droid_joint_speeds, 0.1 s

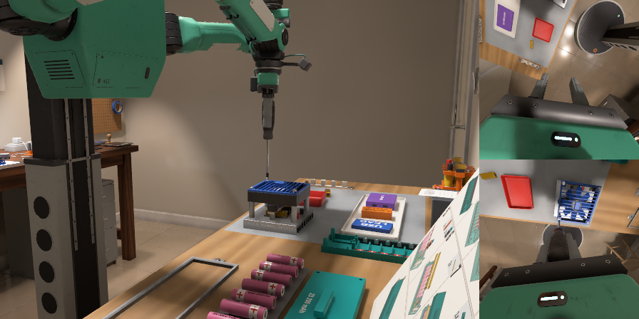R joints 99 1 -107 94 -81 72 -109, 483 119 244, -2 0 -100, 33 -95 -1, 29. L joints 99 73 -74 129 108 -107 -15, 404 337 442, 0 -1 -100, -96 -27 0, 45. Torso joints 788. Base. Camera 878 -851 309, -43 89 -15, 90 44 -1

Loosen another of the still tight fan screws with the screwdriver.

[-0.06, 0.03, 0.09, 0.02, -0.08, 0.11, -1.81, 1.00, 0.00, 0.00, 0.00, 0.00, 0.00, 0.00, 0.00, 0.59, 0.000, 0.000, 0.000, 0.00]
